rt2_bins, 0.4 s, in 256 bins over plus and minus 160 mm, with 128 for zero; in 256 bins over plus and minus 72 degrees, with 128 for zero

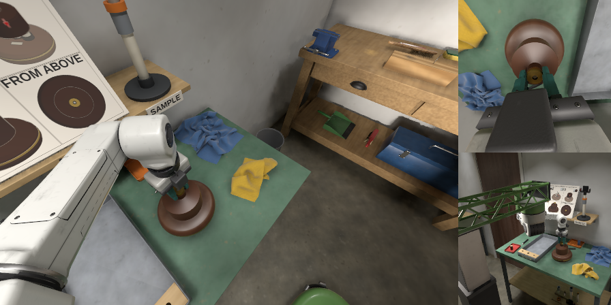R 759 116 163, 0 0 -100, -23 97 0, 32. Base. Head -40 53. Camera 499 148 633, 46 -38 -80, -64 -77 0

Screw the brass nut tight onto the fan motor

0 128 128 128 128 128 128 118 128 128 128 128 128
